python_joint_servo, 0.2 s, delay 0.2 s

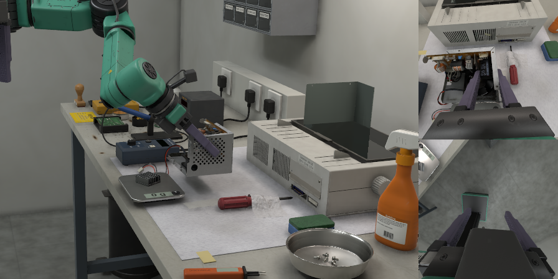R joints 120 60 -96 104 -70 105 -134, 371 -181 1106, 0 0 -100, 0 -100 0, 80. L joints 93 32 -120 93 48 -81 -58, 605 228 912, 49 51 -71, 73 -68 1, 36. Torso joints 755. Camera 1148 -1000 1327, -39 88 -28, 91 41 3
right.servo_j([2.100, 1.041, -1.676, 1.816, -1.220, 1.841, -2.332])
right.gripper.move(0.080)
left.servo_j([1.629, 0.558, -2.096, 1.624, 0.839, -1.407, -1.006])
left.gripper.move(0.036)
torso.move(0.755)

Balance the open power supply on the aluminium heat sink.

right.servo_j([2.098, 1.045, -1.677, 1.821, -1.222, 1.838, -2.331])
left.servo_j([1.632, 0.564, -2.067, 1.904, 0.832, -1.624, -0.830])
left.gripper.move(0.000)
